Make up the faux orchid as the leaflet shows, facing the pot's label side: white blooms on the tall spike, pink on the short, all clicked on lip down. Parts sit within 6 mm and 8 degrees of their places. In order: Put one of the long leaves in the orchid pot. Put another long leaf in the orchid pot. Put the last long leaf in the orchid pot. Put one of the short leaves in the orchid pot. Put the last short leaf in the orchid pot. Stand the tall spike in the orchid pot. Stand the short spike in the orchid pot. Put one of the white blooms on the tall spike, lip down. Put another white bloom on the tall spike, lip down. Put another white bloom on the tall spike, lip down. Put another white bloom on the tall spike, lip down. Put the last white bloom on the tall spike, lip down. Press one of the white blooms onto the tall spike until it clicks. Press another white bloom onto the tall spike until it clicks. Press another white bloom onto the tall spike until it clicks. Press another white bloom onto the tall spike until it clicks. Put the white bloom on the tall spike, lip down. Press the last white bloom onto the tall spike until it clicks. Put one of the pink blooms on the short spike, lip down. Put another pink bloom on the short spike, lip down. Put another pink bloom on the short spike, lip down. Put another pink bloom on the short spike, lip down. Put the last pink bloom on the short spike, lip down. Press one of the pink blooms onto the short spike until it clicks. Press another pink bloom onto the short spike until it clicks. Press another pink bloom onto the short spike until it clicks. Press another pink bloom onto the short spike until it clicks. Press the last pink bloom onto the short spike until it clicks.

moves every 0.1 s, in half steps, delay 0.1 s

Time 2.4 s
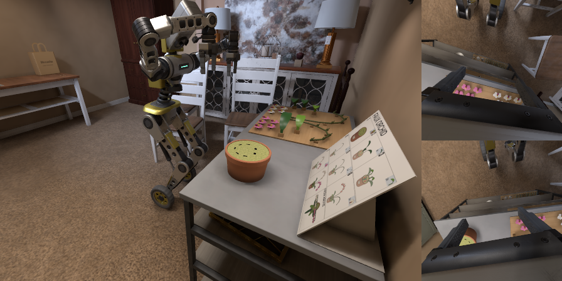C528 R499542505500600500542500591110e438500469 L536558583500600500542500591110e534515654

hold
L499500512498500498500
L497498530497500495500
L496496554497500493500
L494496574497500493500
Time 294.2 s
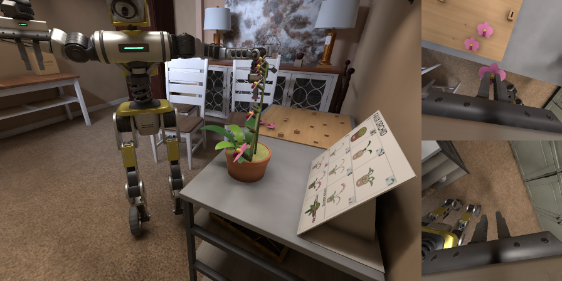C528 R368526407504599486429493430019e302493439 L559574511503600497456499410010e508523566

L429444431496494499500e514500493
L435446426497496497500e528496486
L440446421497496495500e542470479
L443448417497494495500
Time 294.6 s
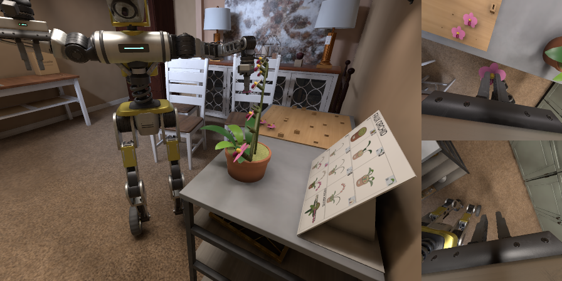C528 R368526407504599486429493430019e302493439 L544562497507600495460498408010e513520563

L446452412495494493500
L451454409494494490500
L455458408494496490500
L460460405494496488500
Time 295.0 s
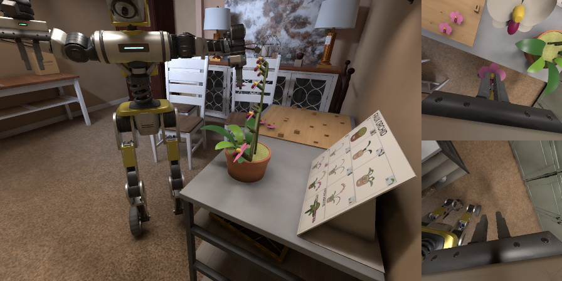C528 R368526407504599486429493430019e302493439 L532550476514599492464497407010e529515550

L465462402495494487500
L467466398495494485500
L470470395494494482500
L475472392493496478500
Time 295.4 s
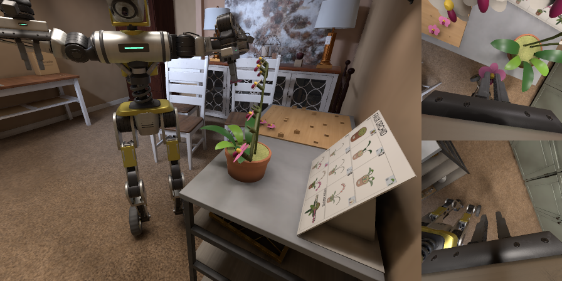C528 R368526407504599486429493430019e302493439 L525544457524596490467498406010e544512520

L479474393493496476500e518486346
L481478391493496476500e501476357
L484480390492496472500e487462368
L484486390491498469500e476460380
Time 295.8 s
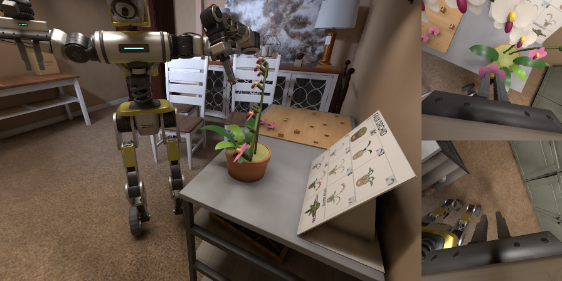C528 R368526407504599486429493430019e302493439 L521538434541590486470499405010e545507489

L484490388491500467500e466460388
L486496388491500467500e454456395
L486500390491500465500e444446403
L487506395489500465500e434444411
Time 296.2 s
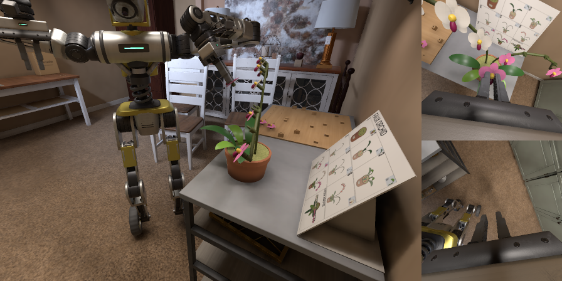C528 R368526407504599486429493430019e302493439 L517537411562577482472501404010e535497466

L494516406491502467500e435454426
L503524423494502474500e443470442
L515522452497502485500e468488468
L520518476499502494500
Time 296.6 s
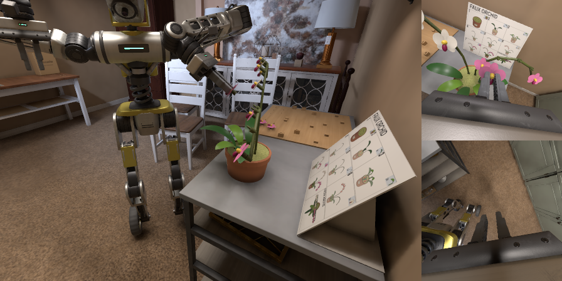C528 R368526407504599486429493430019e302493439 L516540392577560478472501404010e524490453

L516512491
L507506497500502500500
hold
hold
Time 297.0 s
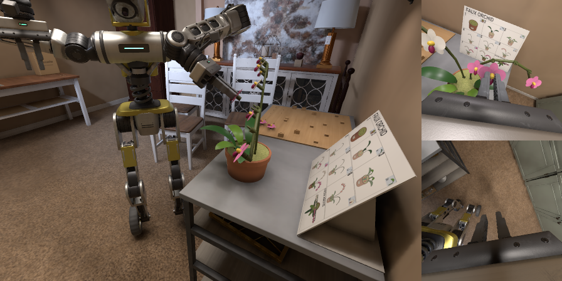C528 R368526407504599486429493430019e302493439 L519542390577559477471502404010e524491453

L519504496
L535508491
L541512489
L537512490
